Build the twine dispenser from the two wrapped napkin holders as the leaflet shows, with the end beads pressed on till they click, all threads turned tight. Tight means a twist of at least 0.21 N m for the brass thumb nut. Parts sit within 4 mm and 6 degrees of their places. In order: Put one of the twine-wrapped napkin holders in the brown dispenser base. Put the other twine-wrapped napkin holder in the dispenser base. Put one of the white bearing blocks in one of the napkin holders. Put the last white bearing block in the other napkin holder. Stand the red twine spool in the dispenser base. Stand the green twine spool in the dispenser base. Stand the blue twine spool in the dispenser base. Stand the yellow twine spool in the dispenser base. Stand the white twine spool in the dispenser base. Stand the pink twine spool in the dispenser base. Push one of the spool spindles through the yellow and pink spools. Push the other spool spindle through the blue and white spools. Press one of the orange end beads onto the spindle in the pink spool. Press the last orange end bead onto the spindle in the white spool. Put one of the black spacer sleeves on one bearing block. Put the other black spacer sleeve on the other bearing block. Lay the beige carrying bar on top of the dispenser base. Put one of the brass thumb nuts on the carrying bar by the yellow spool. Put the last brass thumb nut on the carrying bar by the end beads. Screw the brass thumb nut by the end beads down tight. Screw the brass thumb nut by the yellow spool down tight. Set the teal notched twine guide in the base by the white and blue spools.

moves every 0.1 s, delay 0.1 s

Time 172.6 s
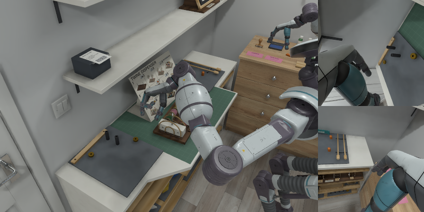C539 R693678635486598485457508590119t521486652i530630654m506630655e809686620 L486692477472575440591500458033t521479653i521406654m509445592e552679391

R451496496503498496500e442493546
R451493496504498495500e445486544
R453492496505499495500e446481541
R455492496e449479538
R458492496506500494500e453475535
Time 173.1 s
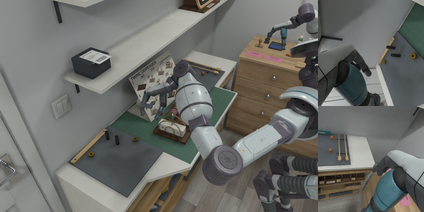C539 R688679636486598484458509590119t521486652i530630654m506630655e803689625 L486692477472575440591500458033t521479653i521406654m509445592e552679391

R461491497e459471530
R465490498506501495500e465469525
R470491498506501495500e469470521
R475491499505502495500e475470517
R480492500505502496500e482472512
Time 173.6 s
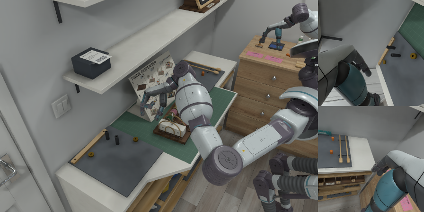C539 R679678636489599487458508590119t521486652i530630654m506630655e793686632 L486692477472575440591500458033t521479653i521406654m509445592e552679391

R485495501504502497500e487478508
R491497501503502498500e491486505
R495498501502502499500e495491503
R498500501e498493500
R498499502501501499500e499493501
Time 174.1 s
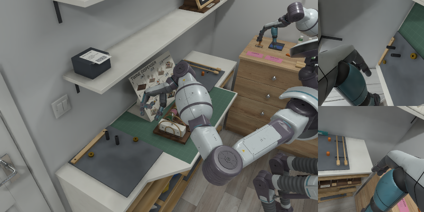C539 R674676636493599492461505592119t521486652i530630654m506630655e787677636 L486692477472575440591500458033t521479653i521406654m509445592e552679391

R497499501e499493501
R497499501501501499500e498495501 Le500500500
R497499501e498496502
R498499501501501500500e498496501 Le500501500
R499499501501501500500e499495500 Le500501500
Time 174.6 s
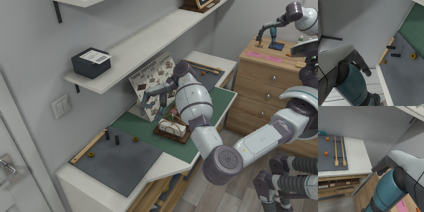C539 R673676637494600493463505593119t521486652i530630654m506630655e786674636 L486692477472575440591500458033t521479653i521406654m509445592e552678391

R499499501e499495499
R499498501501501499500e498496501
Re499498501
R499500500
R499500500501500500500
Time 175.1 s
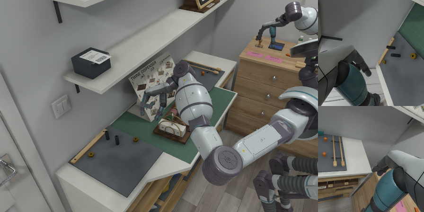C539 R673675637495600494464504593119t521486652i530630654m506630655e786672637 L486692477472575440591500458033t521479653i521406654m509445592e552679391

hold
hold
hold
hold
R486515510499507501500t500503501i500497501m500497500e490500505
R473530520498513501500t500506501i500494501m500493500e478503512
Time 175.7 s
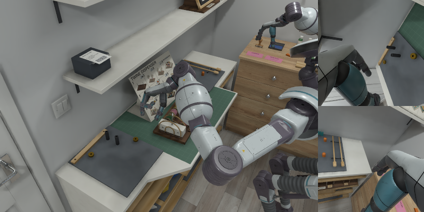C539 R672676637495600495465503593119t521486652i530629654m506630655e785672637 L486692477472575440591500458033t521479653i521406654m509445592e552679391

R464540526497516501500t500509501i500491501m500491500e469508516
R463540527497517501500t500510500i500491500m500490500e466508516
R464539526498517502500t500510500i500491500m500490500
R465537525499517502500t500510500i500490500m500489500
R466539525498517502500t500510500i500490500m500489500
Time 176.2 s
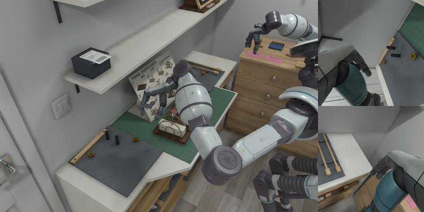C539 R655694650491599492492507599093t522501653i530615655m506615654e771675644 L486692477472575440591500458033t521479653i521406654m509445592e552679391

R464539526498517502500t500511500i500490500m500489500
R464540526498517502500t500511500i500490500m500490500
R464539525499517502500t500511500i500489500m500490500e461512509
R465539525499517502500t500510500i500489500m500490500e462513508
R465538525499517502500t500509500i500489500m500489500e461514507
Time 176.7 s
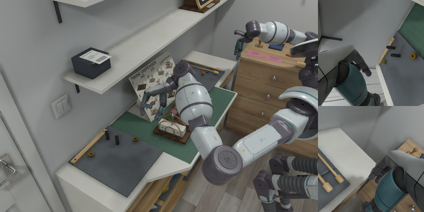C539 R637713663486599491520512597059t522518653i530597655m506598655e753682649 L486692477472575440591500458033t521479653i521406654m509445592e552679391

R465540525498517502500t500509500i500490500m500489500e460517505
R464538526498517502500t500509500m500495500e459517503
R465538526498517502500t500502500i500495500m500495500e459516502
R468537524499516502500t500503500
R478523516500510501500t500501500i500497500m500499500
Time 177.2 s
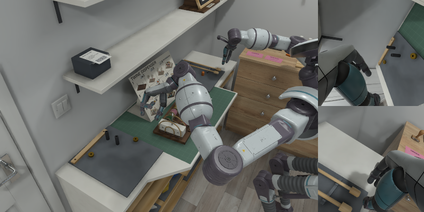C539 R620732675480598491547518587036t522529653i530584655m506585655e733690652 L486692477472575440591500458033t521479653i521406654m509445592e552679391

R491510506t500508498i500495498m500498499
Rt500502500i500500499m500499500
R501499499501501501500i500502500
R500500500
hold
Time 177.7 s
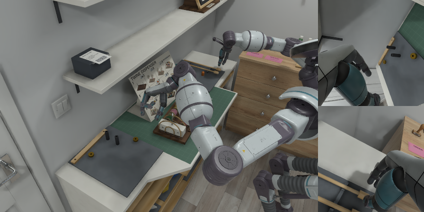C539 R616736678479597492552518583031t521532653i530583654m506583655e726693652 L486692477472575440591500458033t521479653i521406654m509445592e552679391

hold
hold
R497514498
R494529497
R493534497e495513498
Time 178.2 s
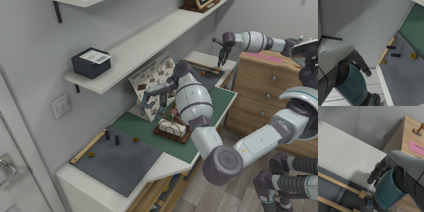C539 R615740678479597492552518583031t521532653i530583654m506583655e726694652 L486692476472575440591500458033t521479653i521406654m509445592e552679391

R495523499e497507499
R498510499
R500504499
Rm500501500
Rt500502500i500499500m500498500
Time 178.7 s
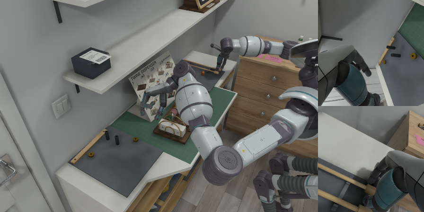C539 R613748677479597492552518583031t521532653i530583654m506583654e724698651 L486692477472575440591500458033t521479653i521406654m509445592e552679391

Rt500506500i500496500m500495500
Rt500509500i500492500m500492500
Rt500505500m500495500
Rt500501500i500495500m500498500
Rt500505498i500498499
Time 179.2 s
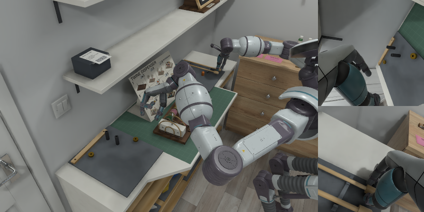C539 R613748677479597492552518583019t522537654i530577655m506577655e724698651 L486692477472575440591500458033t521479653i521406654m509445592e552679391

Rt501514496i500493498m500496498
Rt502522493i500488496m500493497
Rt502523493i500486495m500492497
hold
Ri499486495m500491497
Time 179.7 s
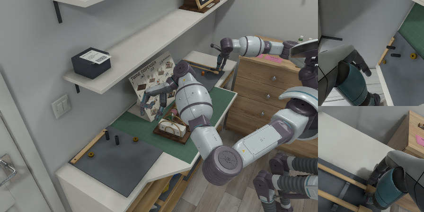C539 R613748677479597492552518583016t522540653i530576654m506577654e724698651 L486692477472575440591500458033t521479653i521406654m509445592e552679391

hold
hold
R500492500
R500483500
R500477500
R500479500
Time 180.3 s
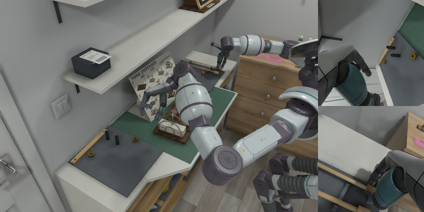C539 R614744677479597492552518583016t521540653i529576654m505576655e724697651 L486692477472575440591500458033t521479653i521406654m509445592e552679391

R500487500
R499495500
hold
hold
hold
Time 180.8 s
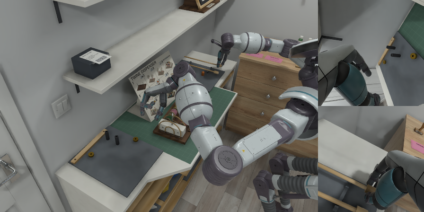C539 R613739677479597492552518583016t521540653i529576654m505576655e724695652 L486692477472575440591500458033t521479653i521406654m509445592e552679391

R501496493501492500500
R501493487502484501500e515493501
R501491483503480501500
R501491482502480501500
R501492482502480501500
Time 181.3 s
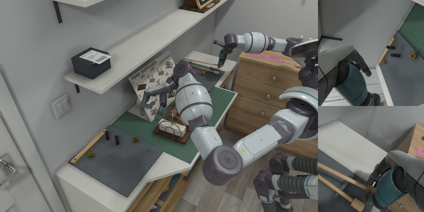C539 R614737672480598491534515593016t521540653i529576654m505576655e728693652 L486692477472575440591500458033t521479653i521406654m509445592e552679391

R500492483502480501500
R500492483502480502500
R499493484501480502500e518495499
R499494484501480501500
R498495485502480501500
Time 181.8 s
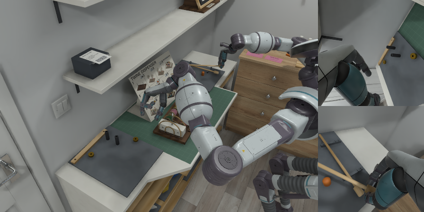C539 R614733663482598488500512599016t521540653i529576654m505576655e737692651 L486692477472575440591500458033t521479653i521406654m509445592e552679391

R496497485502479502500
R495498485501480502500
R493500484501480501500
R490502483502480501500e503501499
R486505484502480502500e503500500
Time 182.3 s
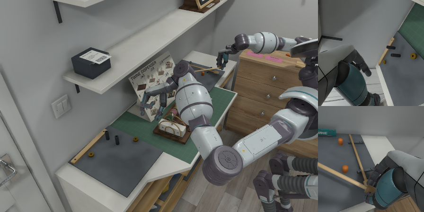C539 R611732655486598486465509593016t521540653i529576654m505576655e742692651 L486692477472575440591500458033t521479653i521406654m509445592e552679391

R484506486502480502500
R481508488501480502500
R478508489501480501500
R471509488501480501500
R463509489502481502500
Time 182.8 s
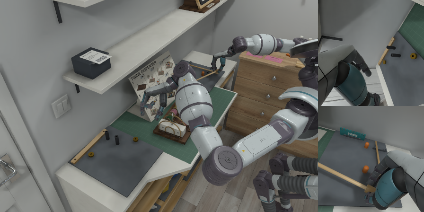C539 R602735648490598485435505576016t521540653i529576654m505576655e740693651 L486692477472575440591500458033t521479653i521406654m509445592e552679391

R455510490502481502500e465506501
R449511491502481502500e458505500
R447510491502482502500e454507498
R451510490501484502500e456507497
R464506487501490501500t501522493m501492496
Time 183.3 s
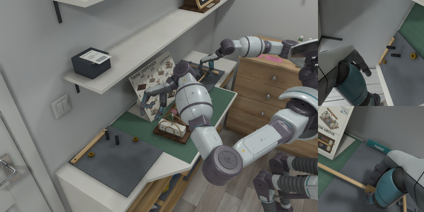C539 R579740643493599485414501550016t521540653i529576654m505576655e722696651 L486692477472575440591500458033t521479653i521406654m509445592e552679391

R478503485
R490500488
hold
hold
hold
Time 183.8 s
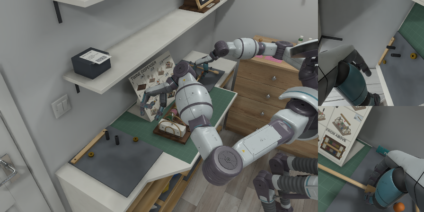C539 R571741639493599486411501545016t521540653i529576654m506576654e711698650 L486692477472575440591500458033t521479653i521406654m509445592e552679391

hold
R499500499
R499500497499500501500
R498500495
R498501495499500501500
R497501495
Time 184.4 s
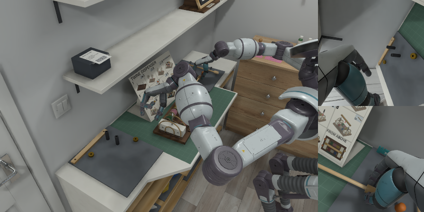C539 R570742638492599485411500545016t521540653i529576654m506576654e712698650 L486692477472575440591500458033t521479653i521406654m509445592e552679391

R497501495499500500500
R497500494
R497500495
R497500495
R497500495
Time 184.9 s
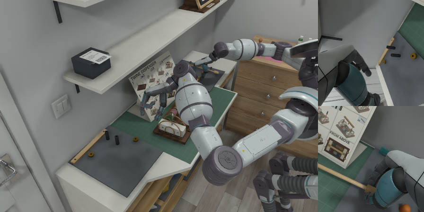C539 R569742635492598484411500545016t521540653i529576654m506576654e710699650 L486692477472575440591500458033t521479653i521406654m509445592e552679391

R498500495
R498500495
R498499496
hold
hold
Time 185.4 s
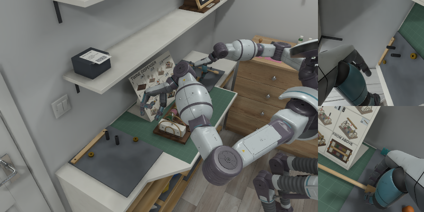C539 R567742633492598484411500545016t521540653i529576654m506576654e708699650 L486692477472575440591500458033t521479653i521406654m509445592e552679391

hold
R494501488499500501500t500519494i500487496m501493497e493499499
R487502475t500515496i500490497m501494498e485500497
R483502466t499511497i500492498m500495499e478502495
R483502467t499509498i500493498m500496499e477502495
R483501467t499508498i500494499m500497499
